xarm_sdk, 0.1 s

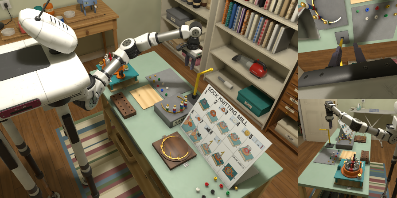R 839 -69 251, -4 0 -100, -8 100 0, 34. Base. Camera 66 -939 1083, 36 62 -69, 86 -50 0
arm.set_servo_cartesian([838.6, -69.1, 250.6, 179.9, -2.2, -175.2])
arm.set_gripper_position(262)
base.move(0.0, 0.0, 0.0)

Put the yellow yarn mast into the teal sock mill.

arm.set_servo_cartesian([870.2, -101.1, 247.0, 180.2, -1.8, -179.3])
base.move(-0.2, 0.3, 0.0)
